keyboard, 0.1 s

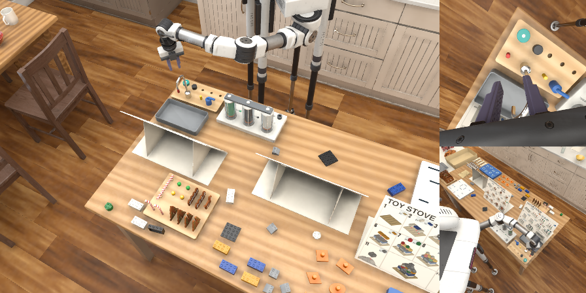R -312 1200 1298, 1 100 1, 95 -1 32, 31. Base. Camera 2249, -6 82 56, 100 8 0

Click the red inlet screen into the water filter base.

> a2 f23 w1
